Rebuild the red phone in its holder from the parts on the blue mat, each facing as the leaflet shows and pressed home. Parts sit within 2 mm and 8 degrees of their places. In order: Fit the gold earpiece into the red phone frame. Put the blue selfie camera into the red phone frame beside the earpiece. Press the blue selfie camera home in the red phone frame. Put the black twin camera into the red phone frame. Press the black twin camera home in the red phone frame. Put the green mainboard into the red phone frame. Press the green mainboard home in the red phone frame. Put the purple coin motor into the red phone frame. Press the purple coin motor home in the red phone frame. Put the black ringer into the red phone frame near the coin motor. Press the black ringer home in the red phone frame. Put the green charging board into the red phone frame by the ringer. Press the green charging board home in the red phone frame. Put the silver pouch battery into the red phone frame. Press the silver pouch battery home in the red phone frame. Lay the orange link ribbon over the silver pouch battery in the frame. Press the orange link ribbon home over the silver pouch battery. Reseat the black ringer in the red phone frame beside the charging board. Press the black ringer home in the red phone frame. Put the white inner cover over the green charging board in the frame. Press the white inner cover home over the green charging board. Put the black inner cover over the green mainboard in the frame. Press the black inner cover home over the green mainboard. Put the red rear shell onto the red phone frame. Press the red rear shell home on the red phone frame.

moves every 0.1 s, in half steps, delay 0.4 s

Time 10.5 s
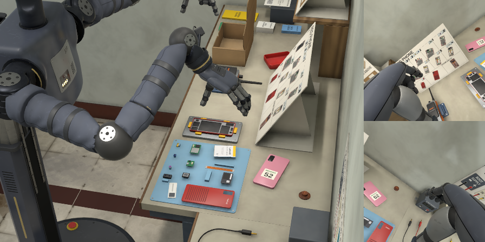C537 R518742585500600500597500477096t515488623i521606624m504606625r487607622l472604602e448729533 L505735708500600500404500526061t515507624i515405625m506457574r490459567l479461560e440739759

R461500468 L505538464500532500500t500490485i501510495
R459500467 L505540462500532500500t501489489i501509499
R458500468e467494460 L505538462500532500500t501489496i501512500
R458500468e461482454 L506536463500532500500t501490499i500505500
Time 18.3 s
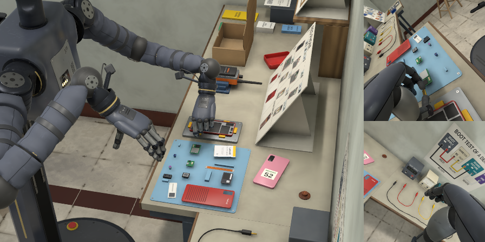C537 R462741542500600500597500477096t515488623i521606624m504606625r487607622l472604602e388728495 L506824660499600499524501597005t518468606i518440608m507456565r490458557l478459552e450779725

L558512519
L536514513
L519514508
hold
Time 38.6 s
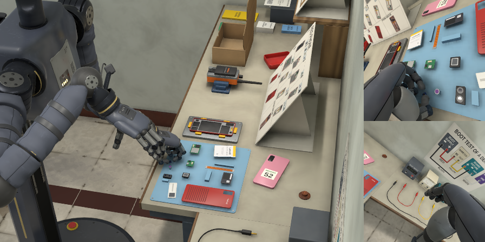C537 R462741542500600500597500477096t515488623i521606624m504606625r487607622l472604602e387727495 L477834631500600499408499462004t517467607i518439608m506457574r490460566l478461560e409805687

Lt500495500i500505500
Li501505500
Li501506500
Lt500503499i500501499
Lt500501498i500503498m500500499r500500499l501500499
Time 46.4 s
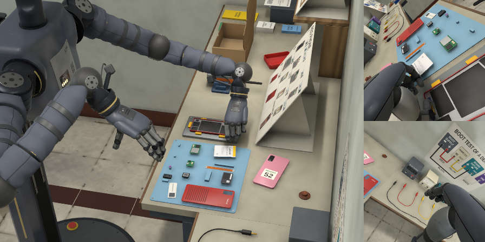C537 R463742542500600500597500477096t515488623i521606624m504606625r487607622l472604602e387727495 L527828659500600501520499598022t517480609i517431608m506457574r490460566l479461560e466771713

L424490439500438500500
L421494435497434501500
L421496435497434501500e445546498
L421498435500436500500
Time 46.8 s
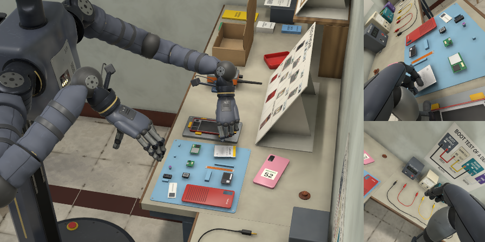C537 R462741542500600500597500477096t515488623i521606624m504606625r487607622l472604602e387727495 L517825651500600501490499599018t517477607i517431608m506457574r490460566l479461560e456775724

L423500436500434500500
L425502437500434500500
L425506437500434500500
L431508443501438498500
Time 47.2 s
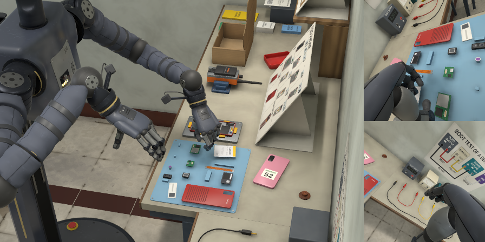C537 R462741542500600500597500477096t515488623i521606624m504606625r487607622l472604602e388727495 L499824637500600501445499584017t517476607i517431608m506457574r490460566l479461560e444784724

L439508452501444498500
L454510462500456500500
L470514475502468501500
L484512487503480499500
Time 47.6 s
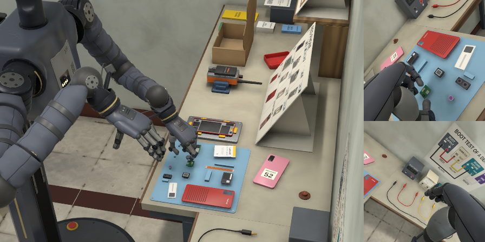C537 R462741542500600500597500477096t515488623i521606624m504606625r487607622l472604602e388727495 L483825624500600500413500549017t517476607i517431608m506457574r490460566l479461560e430798707

L493506496
L498502499500498500500
hold
hold
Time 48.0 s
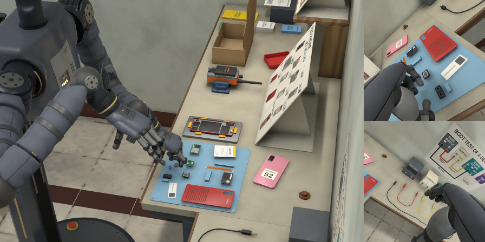C537 R462741542500600500597500477096t515488623i521606624m504606625r487607622l472604602e388727495 L476827618500600500403500525017t517476607i517431608m506457574r490460566l479461560e422803696

L497508485
L493516471
L492520473
L497520485
L498520495
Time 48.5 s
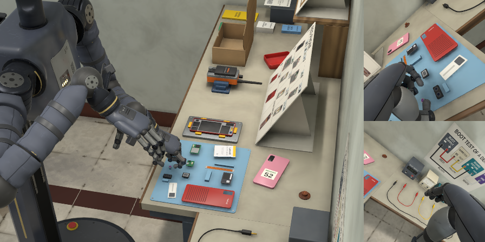C537 R462741542500600500597500477096t515488623i521606624m504606625r487607622l472604602e388727495 L476827618500600500403500524017t517476607i517431608m506457574r490460566l479461560e421803694

L498516499
L499510502
hold
hold
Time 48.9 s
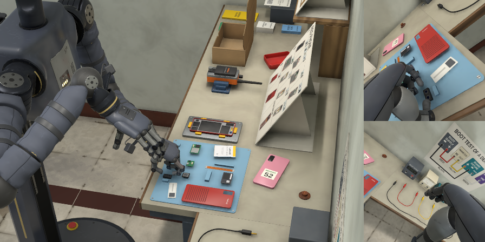C537 R462742542500600500597500477096t515488623i521606624m504606625r487607622l472604602e387727495 L475832613500600500403500524017t517476607i517431608m506457574r490460566l479461560e420803692

Lt501497500i501504500
Li501505500
Lt500497500i500505500
Lt500497500i500505500
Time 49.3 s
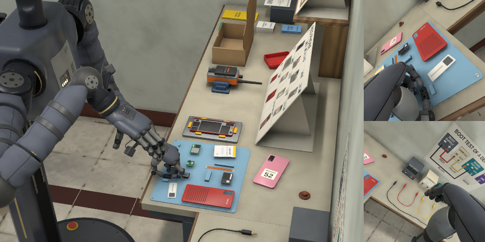C537 R462741542500600500597500477096t515488623i521606624m504606625r487607622l472604602e387727495 L474833613500600500403500524017t517475607i517431608m506457574r490460566l479461560e420803692

Lt500500499i500501499
Lt500498498i501503498m500500497r500500497l500500498
Ll501500497
Lt500496499i500504499m500500497r500500497
Li500505499m500500497r500500497l501499497
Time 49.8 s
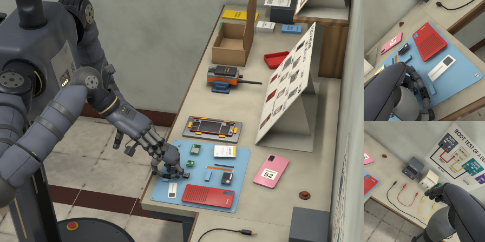C537 R462741542500600500597500477096t515488623i521606624m504606625r487607622l472604602e387727495 L474833613500600500403500524012t517473607i517435608m506457574r490460566l479461560e420803692

Lm500500497r500500497
Lm500500497r500500497l500500498
L500500500m500500497r500500497l500500498
L500490500
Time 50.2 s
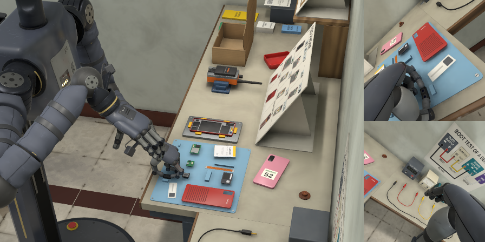C537 R462741542500600500597500477096t515488623i521606624m504606625r487607622l472604602e387727495 L474833613500600500403500524012t517473607i517435608m506457571r490460563l479461557e420803692

L502478501m500499498r500499498l500499498
L510470510
L523472526e524492519
L541476547m500500499r500499499e538486543
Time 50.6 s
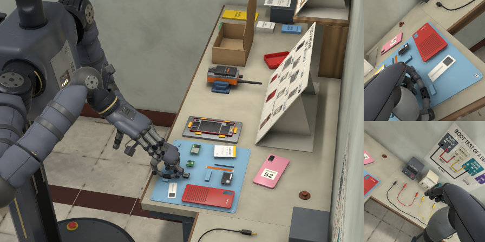C537 R462741542500600500597500477096t515488623i521606624m504606625r487607622l472604602e387727495 L474833613500600500403500524012t517473607i517435608m506456566r490460559l479460554e420803692

L556480566e539482555
L563486577
L569488580
L571492583
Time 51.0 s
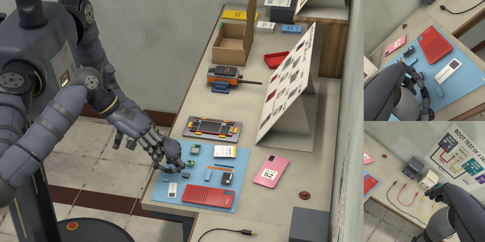C537 R462741542500600500597500477096t515488623i521606624m504606625r487607622l472604602e387727495 L478827616500600500403500524013t517473607i517435608m506455565r490459558l478459552e425802696

L573494584
L573496584
L571498583
L571502583
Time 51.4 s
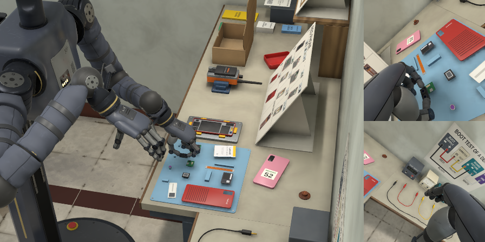C537 R462741542500600500597500477096t515488623i521606624m504606625r487607622l472604602e387727495 L494824635500600500403500524013t517473607i517435608m506456564r490458557l478459552e431797709

L571504583
L571504583e521466545
L569508580
L556510569
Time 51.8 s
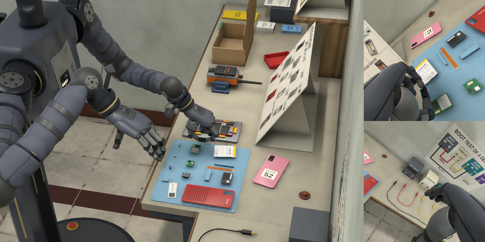C537 R463741542500600500597500477096t515488623i521606624m504606625r487607622l472604602e387727495 L508824651500600500403500524013t517473607i517435608m506456564r490458557l478459552e435791720

L544510553
L529512536
L517512518
L507508508
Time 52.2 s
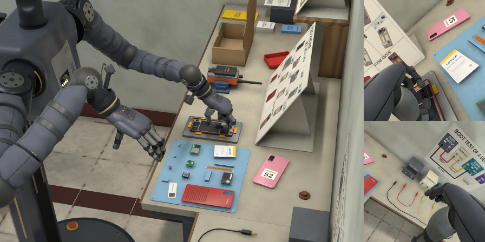C537 R463741542500600500597500477096t515488623i521606624m504606625r487607622l472604602e387727495 L524825670500600500403500524013t517473607i517435608m506456564r490458557l478459552e439785727

hold
hold
L500500500500502500500
hold
